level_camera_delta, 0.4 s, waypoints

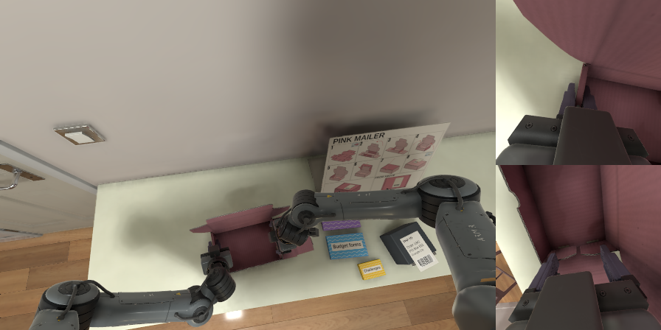R 102 849 75, -10 99 -1, -22 -2 98, 81. L -123 890 51, -22 81 54, 96 8 27, 15. Base. Head -12 68. Camera 928, 0 92 38, 100 0 0

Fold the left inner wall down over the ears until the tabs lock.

R502506496500500500501 L496505501499497504494 B500500500
